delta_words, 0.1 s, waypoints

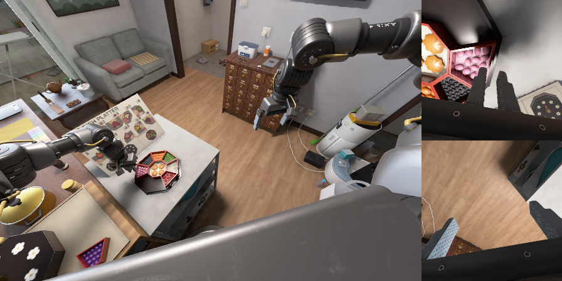R 238 408 399, 0 100 0, -97 0 -24, 110. L -424 698 341, 0 100 0, -99 0 -16, 17. Base. Head -14 52. Camera 771, 0 79 61, 100 0 0

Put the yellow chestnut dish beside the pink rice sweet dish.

R left 1 tipaway 0 L left 55 up 64 near 66 cw 6 B500500500
